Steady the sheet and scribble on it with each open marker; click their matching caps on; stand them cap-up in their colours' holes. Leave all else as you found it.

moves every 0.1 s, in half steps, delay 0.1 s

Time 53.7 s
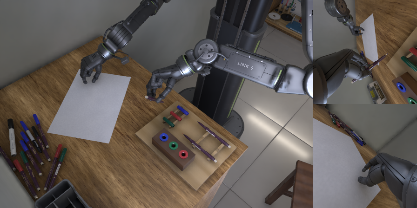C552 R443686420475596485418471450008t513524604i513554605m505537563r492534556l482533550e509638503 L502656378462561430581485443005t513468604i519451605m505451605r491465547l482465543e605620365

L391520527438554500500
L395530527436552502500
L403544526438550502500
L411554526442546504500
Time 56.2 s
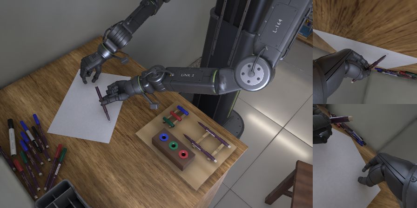C552 R443686420475596485418471450009t513524604i513554605m505537563r492534556l482533550e509638503 L462677388415500447538430440005t512468604i519451605m505451605r491464547l482465542e570627378

L484502535
L484500535
L491500515
L501500486
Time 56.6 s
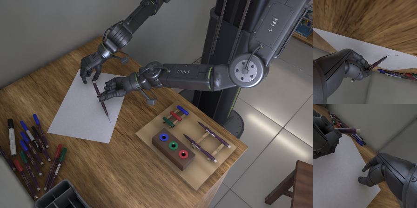C552 R443686420476596485418471450009t513524604i513554605m505537563r492534556l482533550e509638503 L459678394415500447538430440005t512468604i519452605m505451605r491464547l482465542e568628382

L510498463
L511498459
L503498482
L491500513
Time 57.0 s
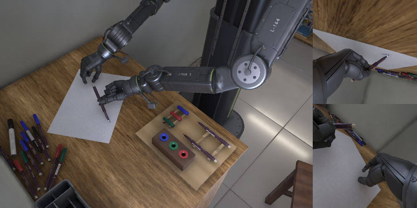C552 R443686420476596485418471450009t513524604i513554605m505537563r492534556l482533550e509638503 L460678389415500447538430440005t511468604i519452605m505451605r491464547l482465542e568627380

L484500535
L482500539
L491498515
L501498486e497494486
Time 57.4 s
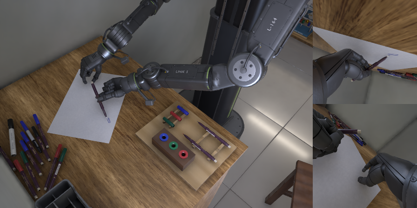C552 R443686420476596485418471450009t513524604i513554605m505537563r492534556l482533550e509638503 L458678393415500447538430439005t511468604i519452605m505451605r491464547l482465542e566628382

L510500463
L511500459t504484494r500499500
L503500484
Rt498496501 L493498512
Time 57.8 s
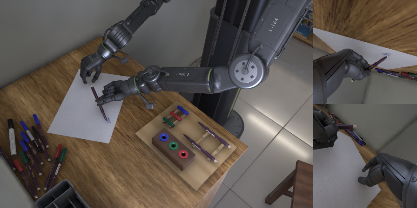C552 R443686420476596485418471450009t513524604i513554605m505537563r492534556l482533550e509638503 L459678388415500447538430440005t512469604i519452605m505451605r491464547l482465542e567627380

L484498535
L482500537
L491500515
L501500486
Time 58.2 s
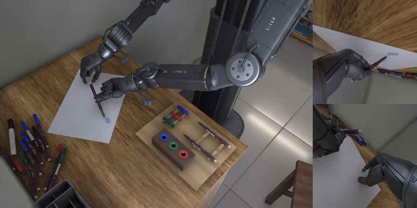C552 R443686420476596485418471450008t513524605i513554605m505537563r492534556l482533550e509638503 L456678393415500447538430439005t512469604i519452605m505451605r491464547l482465542e565627382

L510500463
L513498457
L508490471
R500502502 L503478490
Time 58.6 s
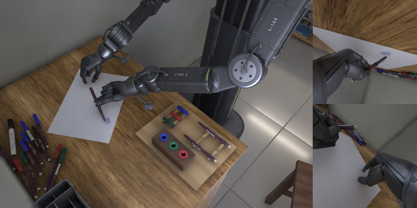C552 R443686420476596485418471450009t513524605i513554605m505537563r492534556l482533550e509638503 L458678387415500447538430439005t512469604i519452605m505451605r491464547l482465542e566627380

R500488502 L497466508
R500472502 L495460516
R502472500t499497500 L497468514
Rt501502499 L501482508
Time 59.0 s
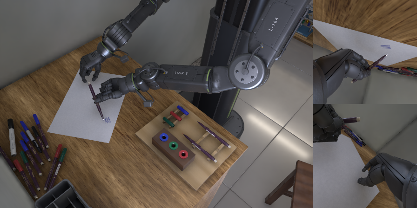C552 R443683420476596485418471450012t511521605i513554605m505537563r492534556l482533550e509638504 L457673388415500447538430439005t513469604i519451605m505451605r491464547l482465542e566624377

R504492500t502503499
hold
Rt501502500
hold
hold
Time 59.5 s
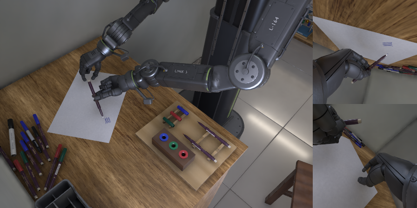C552 R443682420475596485418471450009t513524605i513554605m505537563r492534556l482533550e509638504 L457671389415500447538430439005t513469604i519451605m505451605r491464547l482465542e566624376

hold
L502498502
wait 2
L512480499514492503500
L522462497530484506500
L534444492549476509500
L543436489559472512500
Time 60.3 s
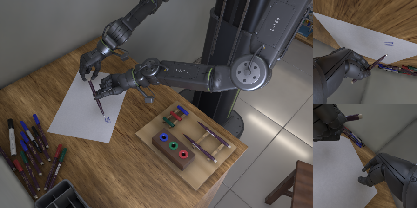C552 R443682420475596485418471450008t513524605i513554605m505537563r492534556l482533550e509638504 L458669389417503444541435436005t513469604i519451605m505451605r491464547l482465542e568624375

L556436490567468516500
L563440490571466518500
L574450491575466517500
L582460491577466519500
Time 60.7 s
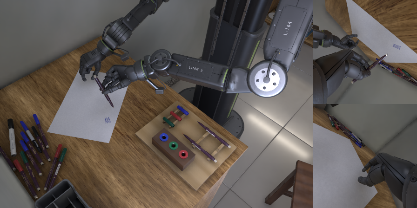C552 R443682420475596485418471450008t513524605i513554605m505537563r492534556l482533550e509638504 L467659387428520434557465426005t513469604i519451605m505451605r491464547l482465542e579626372

L588470492577466519500
L594480492577468519500
L598486492577468519500t501484494e615512543
L602490492577470521500e619504549
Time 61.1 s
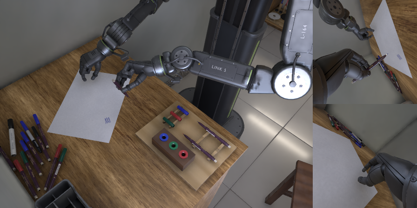C552 R443682420475596485418471450008t513524605i513554605m505537563r492534556l482533550e509638504 L481654385437544436573505432005t513469604i519451605m505451605r491464547l482465542e596629376

L602490492577470521500e620498557
L602492492579472521500
L602492492580474523500
R504494500 L602494492580474523500
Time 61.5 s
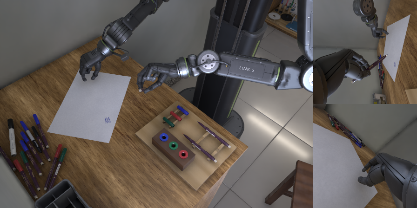C552 R443682420475596485418471450008t513524605i513554605m505537563r492534556l482533550e509638504 L498653384441564450580540456005t512469604i519452605m505451605r491464547l482465542e616629384

R516472495500498500500 L597496488580476523500
R535450488500496498500 L593498482580476523500
R567440476502492496500 L585502475580478523500
R596444466504490496500e518502501 L578504469580480525500
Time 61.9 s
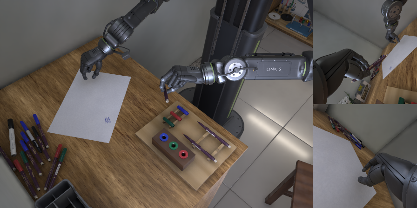C552 R445678419476596485419471449008t513524605i513554605m505537563r492534556l482533550e509638505 L514653383437574475577563492005t512469604i519452605m505451605r491464547l482465542e633625395

R621460454504488496500e512502499 L570508462580480525500
R637474449504488494500e510502493 L561510456580482525500
R647486447504488494500e507504484 L553512453582482525500
R649492444504488494500e520506473 L549512449582484527500
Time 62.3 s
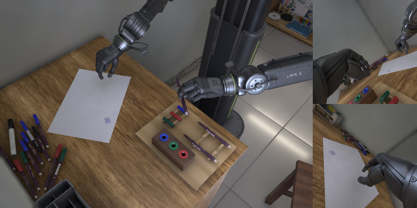C552 R464671412479597486421474444008t513524605i513554605m505537563r492534556l482533550e512638504 L526653378428569502566568532005t512469604i519452605m505451605r491464547l482465542e642619399

R651494444504488494500e540508461 L545514447580486527500
R651496444504488494500e559506456 L543514445580488527500
R651494446504488494500e569502452 L541514447580488527500
R647496447504488494500e571498449 L541516449578490527500
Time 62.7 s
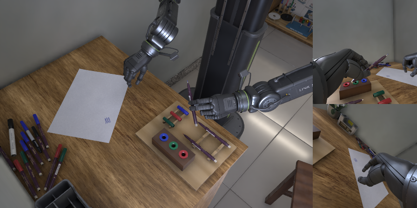C552 R489670403483598487424478438008t513524605i513554605m505537563r492534556l482533550e518639499 L534655370417550525553553567005t512469604i519452605m505451605r491464547l482465542e645614394

R637500449504488494500e549498451 L537514454574492525500
R625508454504490494500e515500447 L533514458568494524500
R608518461502490496500e485502449 L530512462560494522500
R590526468502492496500e473502450 L524510468553496519500
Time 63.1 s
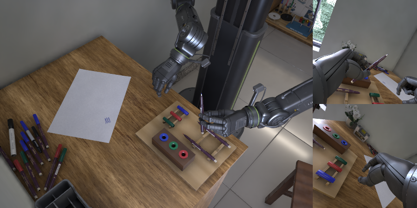C552 R513670394487598488428482433008t513524605i513554605m505537563r492534556l482533550e527639490 L540657362410523537542525587005t512469604i519452605m505451605r491464547l482465542e644611386

R571532475e471502454 L520508475543496515500
R553530481502496498500e475500459 L517506481535498514500
R531522490e484500475 L511504487523498509500
R514510497500498498500
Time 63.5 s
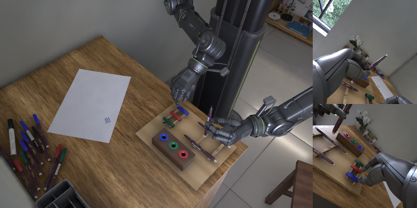C552 R527675388488599489430484430008t513524605i513554605m505537563r492534556l482533550e523640482 L544658356408502539539504592005t512469604i519452605m505451605r491464547l482465542e643611383

R504504502
hold
hold
hold
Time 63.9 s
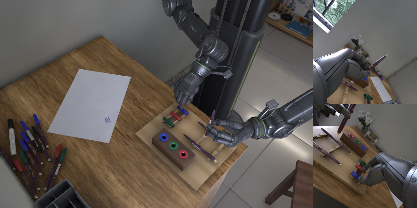C552 R529676388489599489431484430008t513524605i513554605m505537563r492534556l482533550e522640481 L545658356408499538538500592005t512469604i519452605m505451605r491464547l482465542e643611382

hold
hold
R496500502 L498498504
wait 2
L498500502
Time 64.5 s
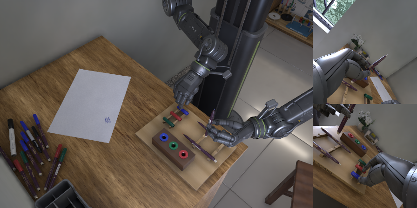C552 R529676388489599489431484430008t513524605i513554605m505537563r492534556l482533550e522640481 L544658356408499538538500592005t512469604i519452605m505451605r491464547l482465542e643611382

R500498502
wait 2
R500508502e492500497
R500516502e486500495
R498524502
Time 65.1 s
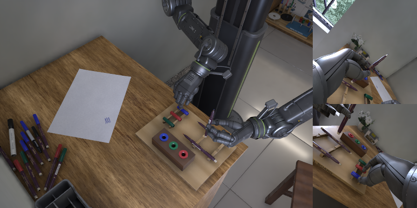C552 R529677388489599489431484430008t513524605i513554605m505537563r492534556l482533550e522640481 L544658356408499538538500592005t512469604i519452605m505451605r491464547l482465542e642611382

R498526502
R500524504
R500520502
hold
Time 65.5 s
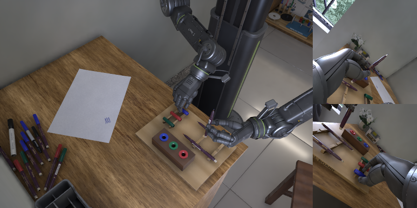C552 R529681388489599489431484430008t513524605i513554605m505537563r492534556l482533550e520640480 L544658356408499538538500592005t512469604i519452605m505451605r491464547l482465542e642611382

hold
R500500502
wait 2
R500500502t500505500i500495500
hold
Rt500505500i500494500
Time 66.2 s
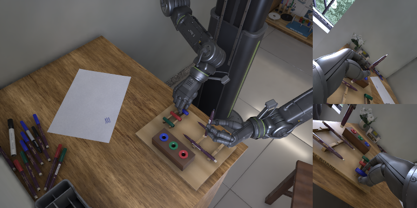C552 R529682388489599489431484430007t513525605i513553606m505537563r492534556l482533550e520640480 L544658356408499538538500592005t512469604i519452605m505451605r491464547l482465542e642611382

Rt500505500i501494500
Rt500502499i501497499
Rt500506498i501493497m500500498r500500499l500500499
Rt501509497i502490496m500500497r500500497l501500498
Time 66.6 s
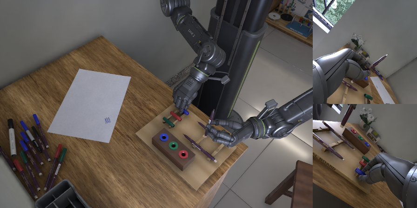C552 R529683388489599489431484430002t513529605i513550606m505537563r492534556l482533550e520640480 L544658356408499538538500592005t512469604i519452605m505451605r491464547l482465542e642611382

Rt501509497
Rt501509497m500500497l501500498
Rm500500497r500500498l501500498
R500486502500496502500r500500498
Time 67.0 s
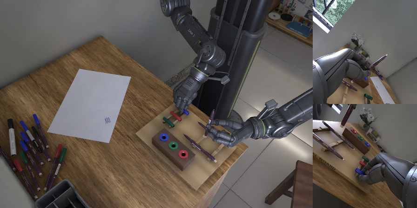C552 R529683388489599489431484430001t513530604i514549606m505537560r492534553l483533548e520640480 L544658356408499538538500592005t512469604i519452605m505451605r491464547l482465542e642611382

R500462502501488508500m500500497r500500498l500500498e506500508
R502444504503476520500e511500513
R504442504506462534500m500500498r500500498l500500498e517500521
R504442502507450546500m500500498r500500498e520500525 L500498504
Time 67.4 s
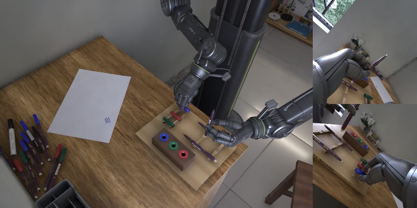C552 R529678388486598489436482426001t513530604i514549606m505537556r492534551l482533546e521640481 L544658356408499538538500592005t512469604i519452605m505451605r491464547l482465542e642611382

R506440500507442554500e501502520
R510430495506440560500e493502514
R513418489506440562500m500501498r500501498l500501499e486502505
R515406483504442566500
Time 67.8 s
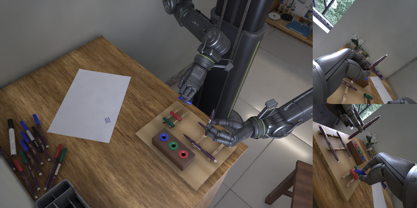C552 R529667387462591485469472409001t513530604i514549606m505537554r492533549l482533544e522640485 L544658356408499538538500592005t512469604i519452605m505451605r491464547l482465542e642611382

R517400481502444568500
R517396479500446570500
R519396477498450570500
R520400471496452570500
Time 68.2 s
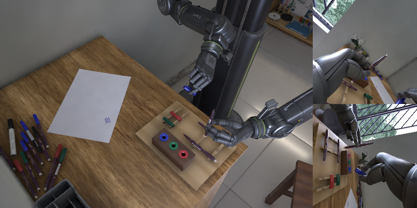C552 R531650383437571469512470405001t513530604i514549606m505538553r492534548l482534544e517640482 L544658356408499538538500592005t512469604i519452605m505451605r491464547l482465542e642611382

R524410462493454573500
R529426450490458571500e452484433
R532446438488462569500t502509498r500501499l500501499
R536468430488468561500e465472418
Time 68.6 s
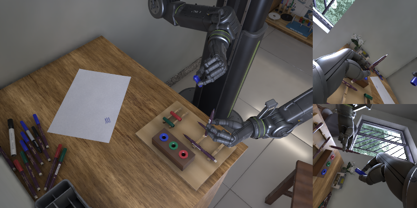C552 R535634376425540448548480415001t513530604i514549606m505538553r492534548l482534544e509638473 L544658356408499538538500592005t512469604i519452605m505451605r491464547l482465542e642611382

R537486425489474555500e475470419
R536498430489480545500e487470427
R530506438490484535500
R521508455494488524500
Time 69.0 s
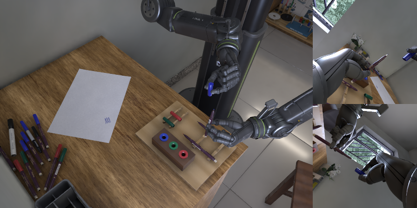C552 R541629363425511434566495425001t514530605i514549606m505538553r492535547l482535543e505634460 L544658356408499538538500592005t512469604i519452605m505451605r491464547l482465542e642611382

R512506475
hold
hold
hold
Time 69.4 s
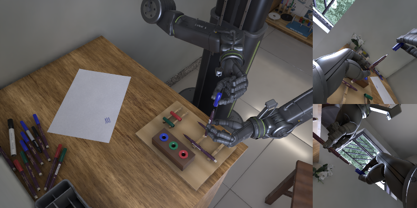C552 R544629357428500430570500428001t514530605i514549606m505538553r492535547l482535543e505631455 L544658356408499538538500592005t512469604i519452605m505451605r491464547l482465542e642611382

R498506504496500494500
R498512504493500488500t502507497i500492497m500500501r499501500
R498518506t502506498i500493498r499501501l500500501
R498520504m500499502r500500502
